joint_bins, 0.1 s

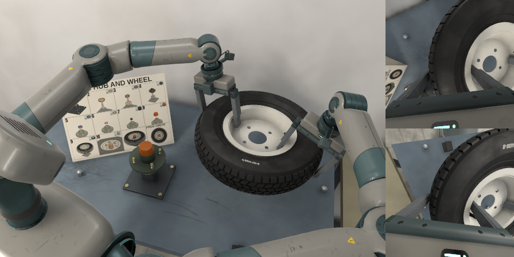R joints 101 55 -96 85 -72 85 38, 663 -377 277, 2 25 -97, 15 96 25, 125. L joints 96 5 -90 62 -76 83 -130, 707 -89 277, -4 -24 -97, -13 -96 24, 125. Torso joints 746. Base. Camera -66 -404 1086, 61 33 -72, 49 -87 1

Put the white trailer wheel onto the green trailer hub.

128 128 128 128 128 128 128 228 128 128 128 128 128 128 128 228 128 128 128 128
